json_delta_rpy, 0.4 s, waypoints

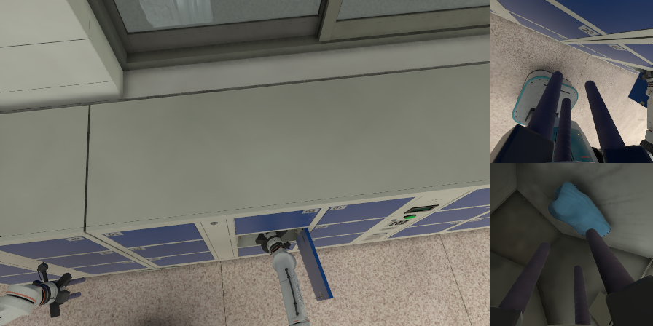R 733 -463 466, 77 35 -53, -47 -24 -85, 68. L 401 196 760, 24 -24 -94, 67 -66 34, 44. Camera 343 -408 2153, 37 3 -93, 6 -100 0

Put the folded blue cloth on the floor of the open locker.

{"right": {"position": {"x": -68.7, "y": 2.5, "z": 1.5}, "rotation": {"roll": -3.3, "pitch": -2.4, "yaw": 1.9}, "grip": 0.64}, "left": {"position": {"x": -0.1, "y": 0.1, "z": 0.0}}}
